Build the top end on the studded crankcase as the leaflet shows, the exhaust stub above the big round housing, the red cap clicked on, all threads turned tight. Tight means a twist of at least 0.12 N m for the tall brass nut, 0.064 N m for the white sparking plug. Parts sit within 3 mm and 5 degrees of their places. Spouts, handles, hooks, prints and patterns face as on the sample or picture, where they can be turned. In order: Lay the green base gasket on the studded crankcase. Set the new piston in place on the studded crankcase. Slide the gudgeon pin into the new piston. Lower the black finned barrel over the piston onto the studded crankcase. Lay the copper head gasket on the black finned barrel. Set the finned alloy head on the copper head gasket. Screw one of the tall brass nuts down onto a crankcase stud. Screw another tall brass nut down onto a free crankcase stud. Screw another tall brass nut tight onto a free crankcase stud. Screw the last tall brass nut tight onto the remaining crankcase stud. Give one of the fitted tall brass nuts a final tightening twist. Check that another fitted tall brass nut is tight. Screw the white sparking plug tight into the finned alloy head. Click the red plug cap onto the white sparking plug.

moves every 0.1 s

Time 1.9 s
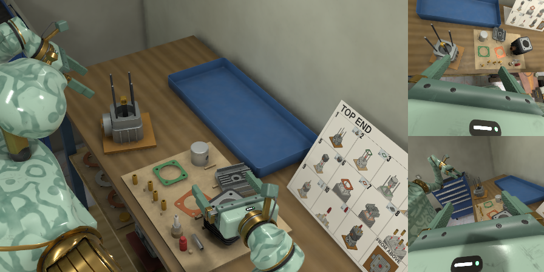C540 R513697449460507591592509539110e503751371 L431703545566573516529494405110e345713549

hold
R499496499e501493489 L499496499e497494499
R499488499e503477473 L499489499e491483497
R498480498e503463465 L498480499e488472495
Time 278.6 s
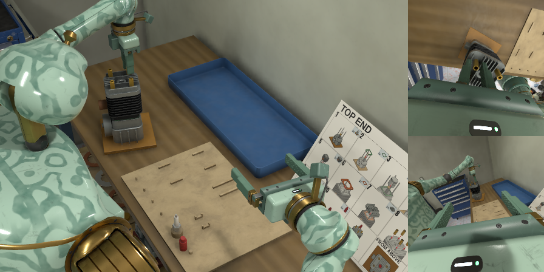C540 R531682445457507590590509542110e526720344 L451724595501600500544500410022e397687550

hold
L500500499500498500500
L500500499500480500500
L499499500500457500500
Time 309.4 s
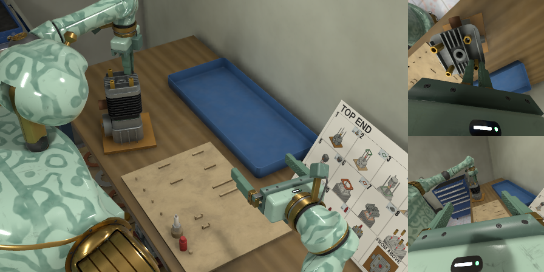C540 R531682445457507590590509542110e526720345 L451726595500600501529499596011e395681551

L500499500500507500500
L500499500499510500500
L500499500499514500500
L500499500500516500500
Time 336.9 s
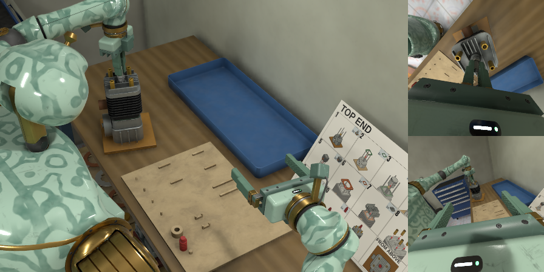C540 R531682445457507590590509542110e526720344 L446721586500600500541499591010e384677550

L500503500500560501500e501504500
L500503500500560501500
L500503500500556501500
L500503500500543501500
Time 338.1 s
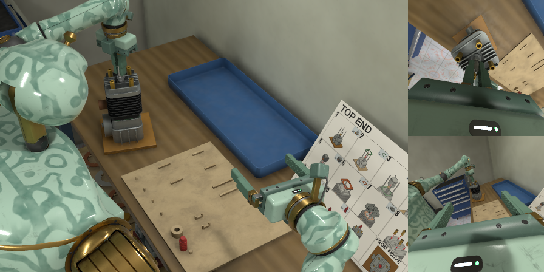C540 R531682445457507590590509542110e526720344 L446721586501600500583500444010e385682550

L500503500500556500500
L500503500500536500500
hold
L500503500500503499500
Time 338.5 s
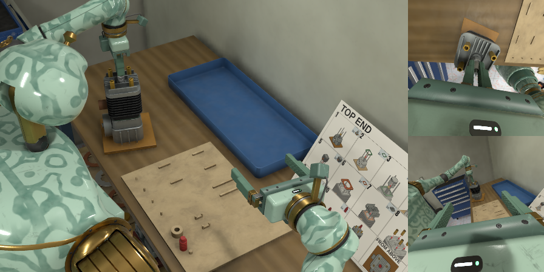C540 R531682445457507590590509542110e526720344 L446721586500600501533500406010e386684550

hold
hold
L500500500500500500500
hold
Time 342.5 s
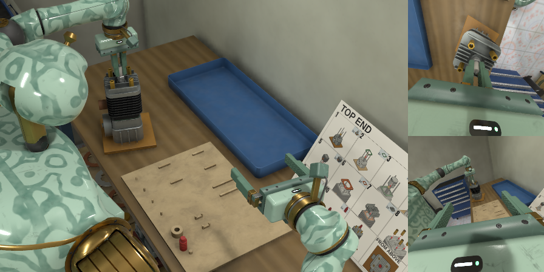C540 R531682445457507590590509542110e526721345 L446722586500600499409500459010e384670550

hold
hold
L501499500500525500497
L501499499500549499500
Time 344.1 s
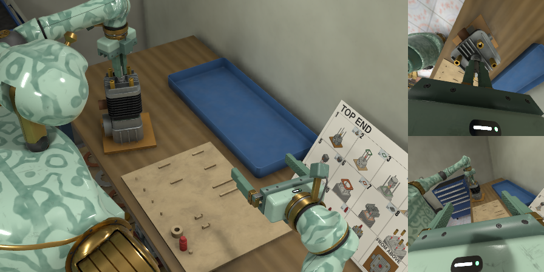C540 R531682445457507590590509542110e526721345 L446722586500600500570500572010e384679550

L500499500499559499500
L500499500499559499500
L500499500499559499500
L500499500499559499500
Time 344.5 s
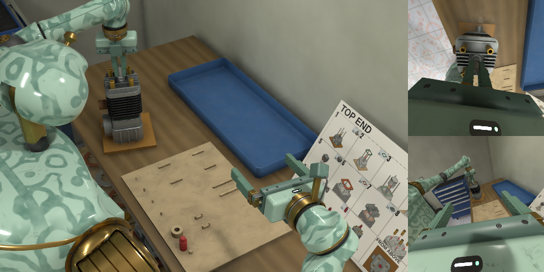C540 R531682445457507590590509542110e526721345 L446722586500600501600500503010e385682550

L500499500499560500500
L500499500499560500500
L501500500499559500500
L501500500499555500500e504504500
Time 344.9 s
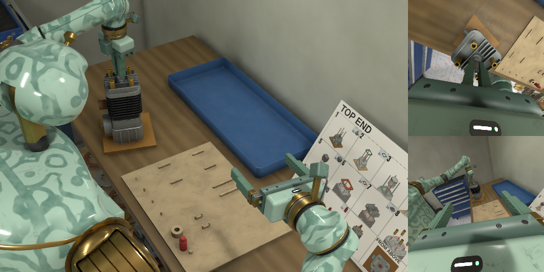C540 R531682445457507590590509542110e526721345 L446722586501600501558500418010e385685550

L501500500499535500500
L501499500499513500500
hold
hold
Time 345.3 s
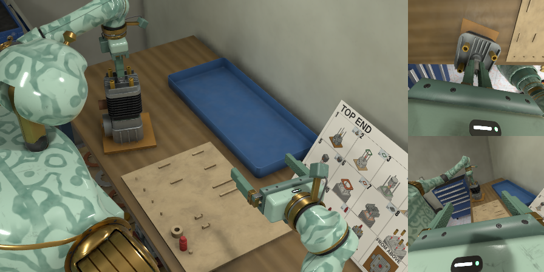C540 R531682445457507590590509542110e526720345 L446722586501600501530500404010e386686550

L500500500500500500500
hold
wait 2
L500500500500500500500
hold
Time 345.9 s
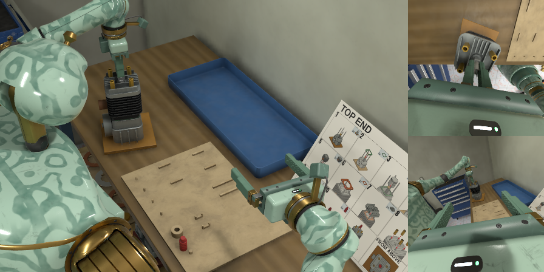C540 R531682445457507590590509542110e526720344 L446722586501600501529500404010e386686550

hold
hold
L500500500500500500512
hold
hold
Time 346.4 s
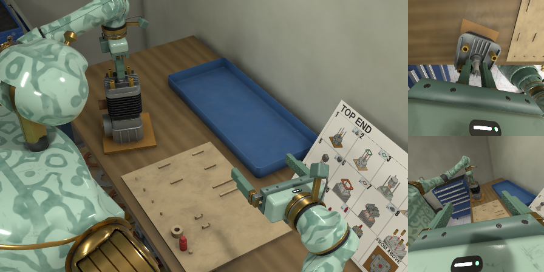C540 R531682445457507590590509542110e526720344 L446722586501600501528500404022e386686550

L500499499499483500500
L500499499499460500500
L500499499499445500500
L500499499499441500500
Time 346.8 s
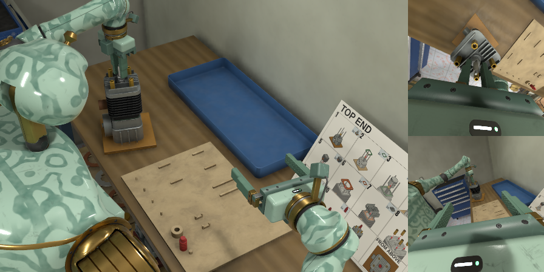C540 R531682445457507590590509542110e526720344 L446722586501600499578499437022e385684550

L500499500500441500500
L500499500500441500500
L500500499500442500500
L500500499500441500500
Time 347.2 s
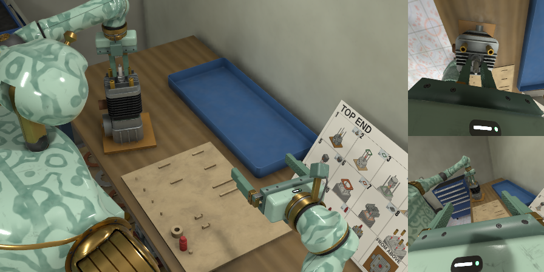C540 R531682445457507590590509542110e526720345 L446722586501600500598499519022e384681550

L500499500500441500500
L500499500500442500500
L500499500500441500500
L500500500500441500500
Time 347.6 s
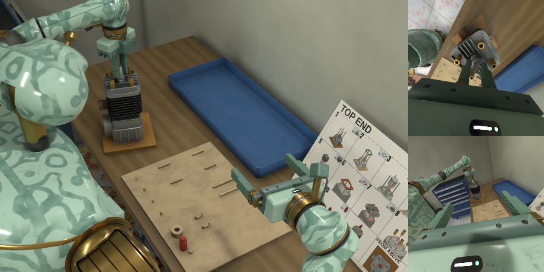C540 R531682445457507590590509542110e526720345 L446722586501600500548499588022e384678550

L500499500500441500500
L500499500500441500500
L499500499500440500500
L499500499499441500500
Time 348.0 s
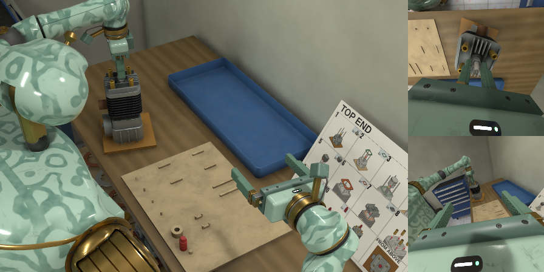C540 R531682445457507590590509542110e526720345 L446722586500600501464499593022e383676550

L499499500499441500500
L500499500500441500500
L500499500500442500500
L500499500500441500500
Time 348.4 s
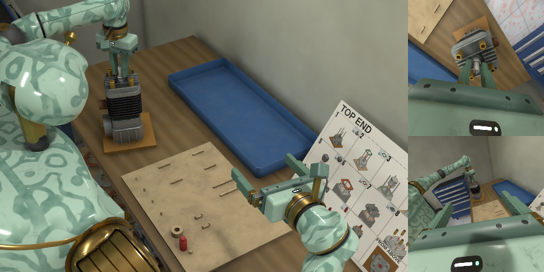C540 R531682445457507590590509542110e526720345 L446722586500600500405500533022e384673550

L500500500500441500500e501492500
L500500499500441500500
L499499499500441500500
L499499500500441500485
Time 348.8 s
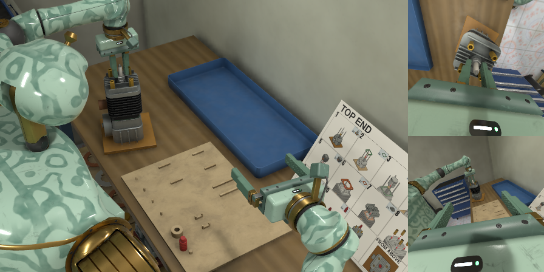C540 R531682445457507590590509542110e526720345 L446722586500600499414499449019e384670550

L499499500500456500500
L500500500500479500500
hold
hold
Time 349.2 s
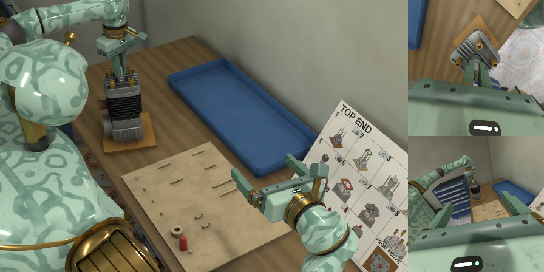C540 R531682445457507590590509542110e526720345 L446722586500600499433500426010e384669550

L500500500500516500500
L500500500500539500500
L500500500500554500500
L500500500500559500500
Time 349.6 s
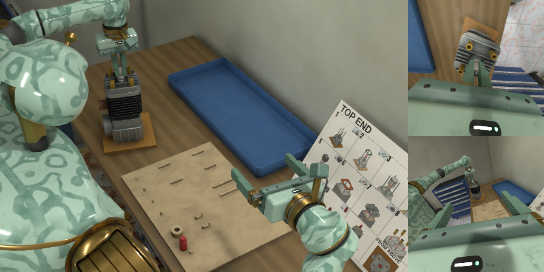C540 R531682445457507590590509542110e526720345 L446722586500600500403500475010e384671550

L500500500500560500500
L500500500500559500500e500504500
L501500500500549500500
L501500499500533499500
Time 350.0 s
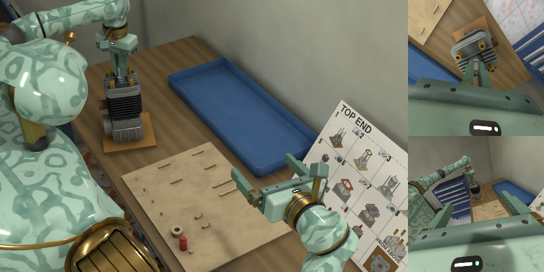C540 R531682445457507590590508542110e526720344 L446722586500600500411500545010e384673550

L501500499500523499500
L501500499500520500500
L501500499500520500500
L501500499500520499500
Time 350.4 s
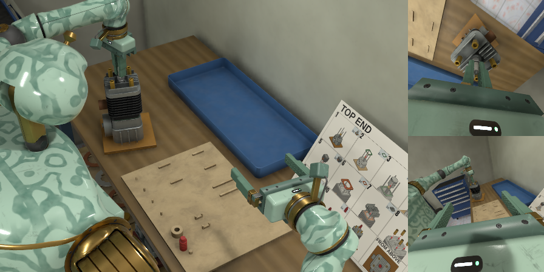C540 R531682445457507590590509542110e526720345 L446722586500600500432500574010e384674550

L501500499500529499500
L501500499500545500500
L501500499500555499500
L501500499500558499500
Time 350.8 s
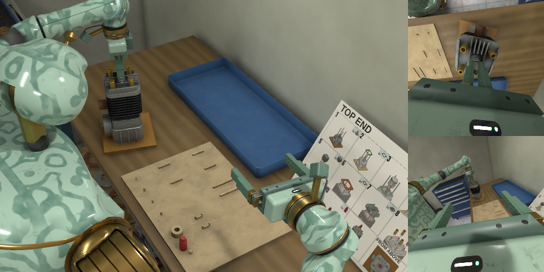C540 R531682445457507590590509542110e526720345 L446722586500600500493500600010e384676550

L501500499500549499500
L501500499500534499500
L501500499500524499500
L501500498500520499500
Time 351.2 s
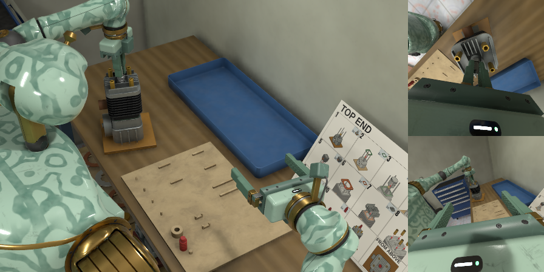C540 R531682445457507590590509542110e526720344 L446722586500600501541499591010e384678550

L501500498499519499500e499499500
L501500498499519499500
L501500498500529499500
L501500498499545499500
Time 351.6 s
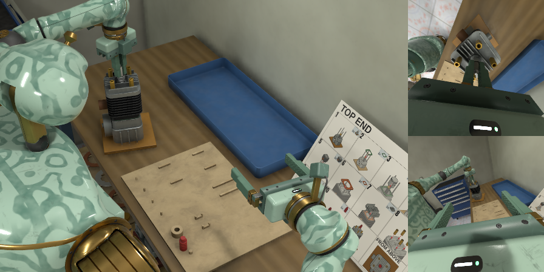C540 R531682445457507590590509542110e526720345 L446722586500600501572499569010e384678550

L501500498499556499500
L500500498499559499500
L500500498499559499500
L500500498499559499500
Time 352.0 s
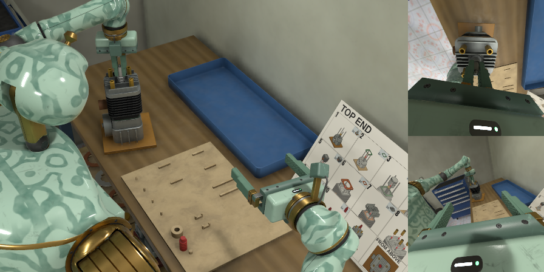C540 R531682445457507590590509542110e526720345 L446722586501600500599500490010e385681550

L500500498499559499500
L500500498499559499500
L500500498499559500500
L500500498499559500500
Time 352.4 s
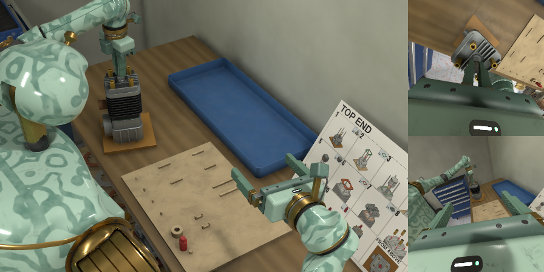C540 R531682445457507590590509542110e526720345 L446722586500600500556500417010e386685550

L500500498498544499500
L500500499498520500500
L500500499499505500500
hold
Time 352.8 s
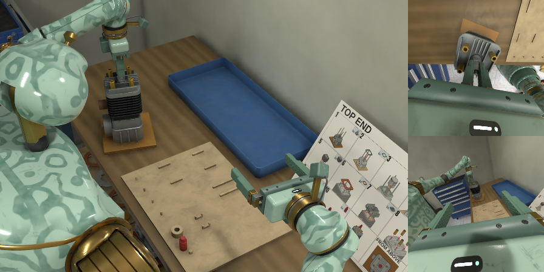C540 R531682445457507590590509542110e526720345 L446722586501600500530500405010e386686550

L499500499499500500512
hold
hold
hold
hold
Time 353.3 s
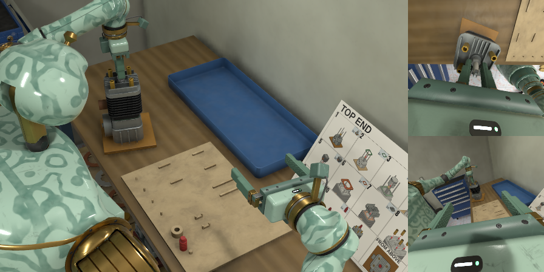C540 R531682445457507590590509542110e526720345 L446722586501600499530499405022e386686550

L500500499500485500500
L500500499500461500500
L499499500500445500500
L499499500500441501500
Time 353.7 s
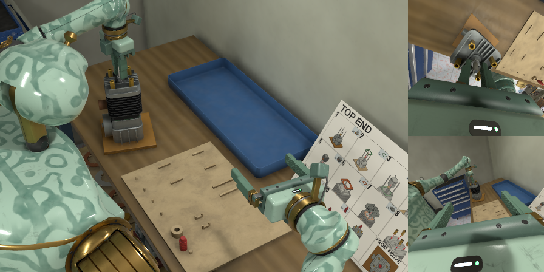C540 R531682445457507590590509542110e526720345 L446722586501600499570499429022e385684550

L499499500500441501500
L500499500500441500500
L500499500500441500500
L500500499500441501500
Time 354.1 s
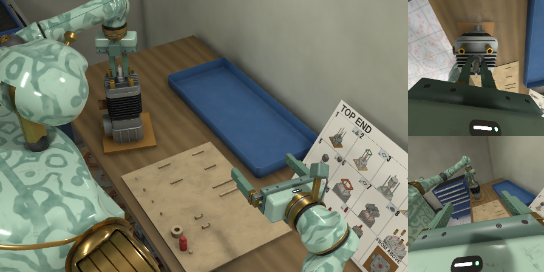C540 R531682445457507590590509542110e526720345 L446722586501600499600499508022e385681550

L500500499500441501500
L500499500500442500500
L499499500500441500500
L499499500500440501500
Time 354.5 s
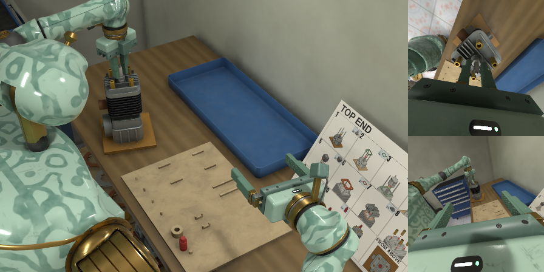C540 R531682445457507590590509542110e526720345 L446722586501600499558500582022e384678550

L500499500500441501500
L501500500500441501500
L500500500500441500500e499491500
L499499499500441500500
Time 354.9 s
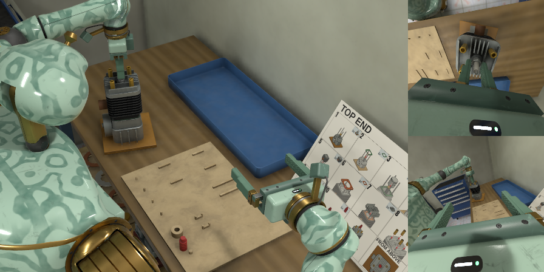C540 R531682445457507590590509542110e526720345 L446723586500600499475501597022e384675550

L499499499500441500500
L500500500500441501500
L500499500500441501500
L500499500500441500500
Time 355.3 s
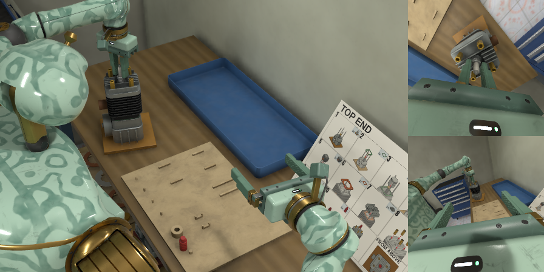C540 R531682445457507590590509542110e526720345 L446723586500600499410500543022e384673550

L499500500500441500500
L499500500500441500500
L500499499500441501500
L500499499500441501485
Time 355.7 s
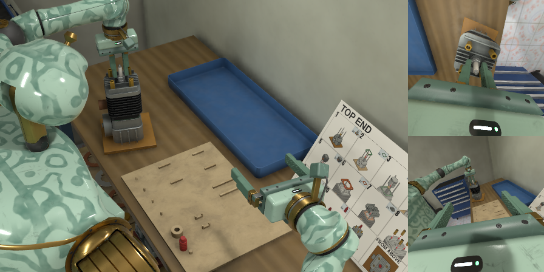C540 R531682445457507590590509542110e526720345 L446723586500600499405500469022e384671550

L500499500500456500500
L499500500500479500500
hold
hold
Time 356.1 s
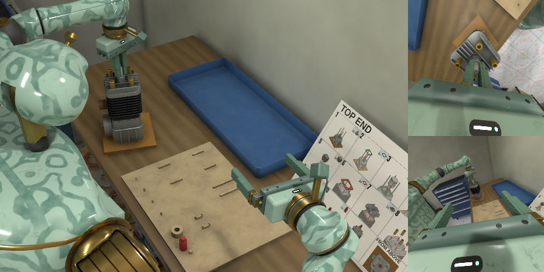C540 R531682445457507590590509542110e526720345 L446723586500600499433499426010e384669550

L499500500500516500500e500499500
L499500500500539500500
L500500500500554500500
L500500500500559499500
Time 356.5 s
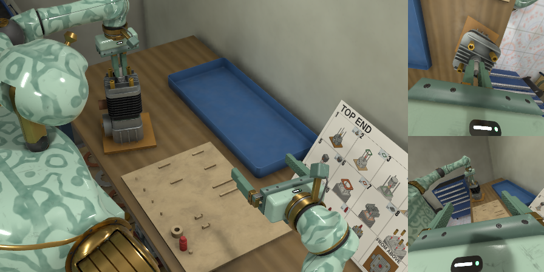C540 R531682445457507590590509542110e526720345 L446723586500600499406500465010e384670550

L500500500500559499500
L500500500500558499500
L500500500499559499500
L500500499499559499500
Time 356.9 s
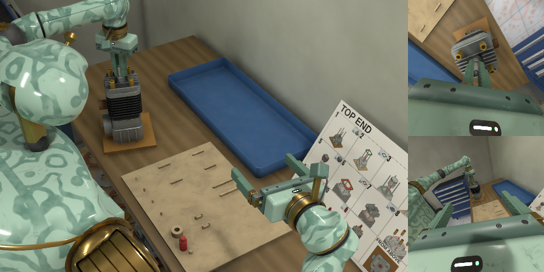C540 R531682445457507590590509542110e526720345 L446723586500600499413500549010e384673550

L500500499499560499500
L500500499499559499500e500503500
L500500499499559498500
L500500499499559499500
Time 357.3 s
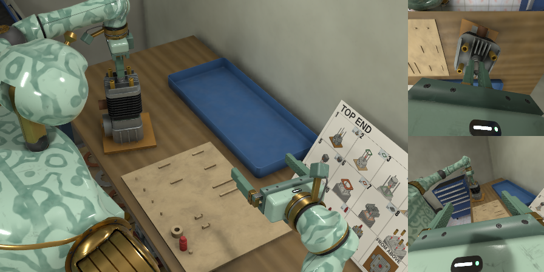C540 R531682445457507590590509542110e526720345 L446723586500600500482500598010e384675550

L501500499499559499500
L501500498498559498500
L500500498498559499500
L500500498498559499500
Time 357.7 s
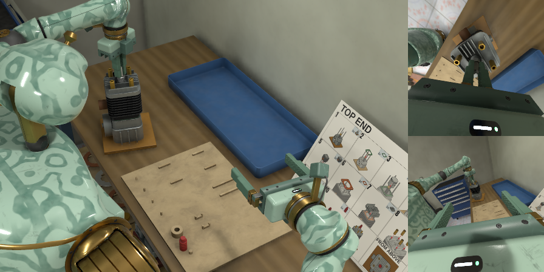C540 R531682445457507590590509542110e526720345 L446723586499600500564500577010e384678550

L500500498498559499500
L500500498498558499500
L500500498498559499500
L500500498498560499500
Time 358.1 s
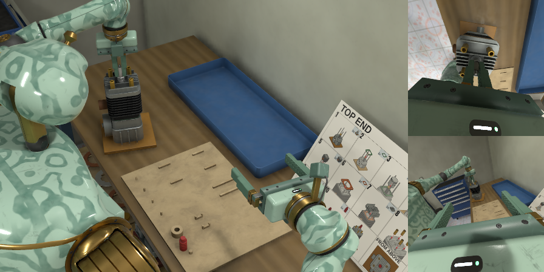C540 R531682445457507590590509542110e526720345 L446722586500600501600500501010e385681550

L500500498498560499500
L499500498498559499500e501504500
L499500498498559500500
L499500498498559500500
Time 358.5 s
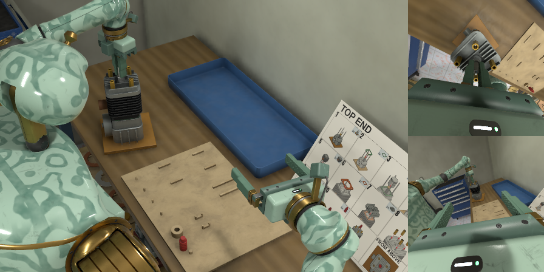C540 R531682445457507590590509542110e526720344 L446722586500600501565500424010e385684550

L499500498498544500500
L499500498498521500500
hold
hold
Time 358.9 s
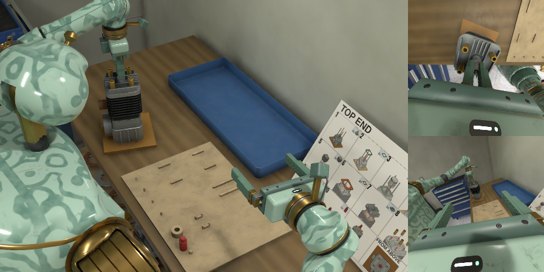C540 R531682445457507590590509542110e526720344 L446722586501600500529500404010e386686550

L499499499500500500500
hold
hold
hold
hold
